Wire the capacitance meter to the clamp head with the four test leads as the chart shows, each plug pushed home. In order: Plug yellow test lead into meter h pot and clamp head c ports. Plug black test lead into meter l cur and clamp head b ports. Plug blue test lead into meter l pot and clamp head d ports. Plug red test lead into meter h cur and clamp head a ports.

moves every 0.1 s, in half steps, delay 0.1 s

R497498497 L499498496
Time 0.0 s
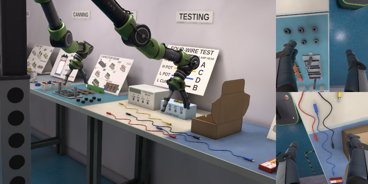C511 R553598658500600500584500555126t500425646i512574647m488574647e500511623 L405598804500600500416500445126t500575645i512426647m488426647e396524732

hold
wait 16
R497500497501500499500t500501500i500499500m500499500 L503498497501502499500t500499500i500501500m500501500
R490516507506502492500t500509500i500491500m500491500 L519504494504514496500t500491500i500509500m500509500
R478536517511506485500t500512500i500488500m500488500 L539512487505530493500t500488500i500512500m500512500
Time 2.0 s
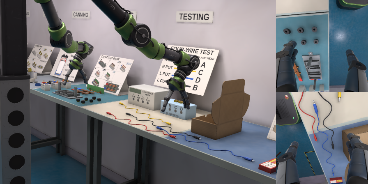C511 R553598659500600500584500555126t500425646i512573647m488573647e500511623 L405598804500600500416500446126t500575645i512426647m488426647e396524732

R455554524515510478500t500511500i500489500m500489500 L563520465503550489500t500489500i500511500m500511500
R429558523517512474500t500510499i500490499m500490499 L580526445502564487500t500489500i500511500m500511500
R404546516517514477500t500511500i500489500m500489500 L585528432499572487500t500489500i500511500m500511500
R388526504517514483500t500511500i500489500m500489500 L583524428501576489500t500489500i500511500m500511500
R380510492515514487500t500512500i500488500m500488500 L578520428502578490500t500489500i500511500m500511500
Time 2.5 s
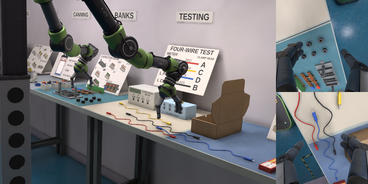C511 R544607664514599508586484549097t500442646i512556647m488556647e484527617 L418602798507600500403507476097t500558646i512444647m488444647e399530722

R379502482513514491500t500511497i500489496m500489496 L571518426502578493500t500489497i500511496m500511496
R380498473513512494500t500511493i500489492m500489492 L564516424503578495500t500489493i500511492m500511492
R381498466512512495500t500512486i500487485m500487485 L558512424503578497500t500488487i500513486m500513486
R383496459510510496500t500512486i500488487m500488487 L553508421504578499500t500488486i500512487m500512487
R385496455507510499500t500511491i500489492m500489492 L547504420504578502500t500489490i500511491m500511491
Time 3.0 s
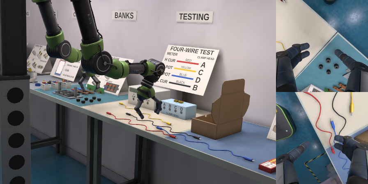C511 R520608661522596516588473538059t500461639i512537639m488537639e459541601 L433606783511599496406512531061t500540639i512462639m488462639e398537706

R389492451507508502500t500511496i500490497m500490497 L538500420504578504500t500489495i500510496m500510496
R394490450505506503500t500510499i500489499m500489499 L531498424505576506500t500490498i500511499m500511499
R411490454504506502500t500506499i500495499m500495499 L522496437505564506500t500497500i500501500m500501500
R431490465503504503500t500506500i500495500m500495500 L514494453507548505500t500495498i500504499m500504499
R459494478t500502499i500499500m500499500 L509496471504530502500t500497500i500503500m500503500
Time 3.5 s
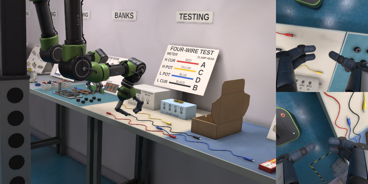C511 R497607651524595519590471532028t500476630i512521631m488521631e440544584 L441606768505600495435507576030t500524629i512478630m488478630e393542692

Rt500507496i500495498m500495498 Lt500495500i500505500m500505500
Rt500502499i500499499m500499499 Lt500500501i500501500m500501500
Rt500506498i500496499m500496499 Lt500493497i500505498m500505498
Rt500499502i500500501m500500501 Lt500498500i500502500m500502500
Rt500503499i500497499m500497499 Lt500496498i500503499m500503499
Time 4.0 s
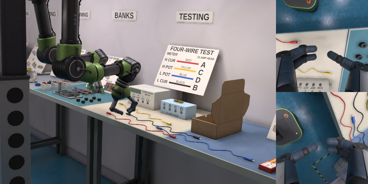C511 R493606649523595519591472531019t500482628i512518629m488518629e437544580 L442606764503600496446505584023t500520629i512481630m488481630e391542688

Rt500498502i500501501m500501501 Lt500502501i500499501m500499501
R497498497 Lt500501501i500499501m500499501
R496498496 L497496497i500499501m500499501
L497496497
Rt500499500
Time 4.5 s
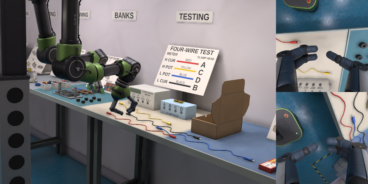C511 R492606649523596519591472531019t500482629i512518630m488518630e437544580 L442606764503600496446505584020t500519629i512482630m488482630e391542688

L497498497
hold
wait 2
B502500501
B508499503
B518497506
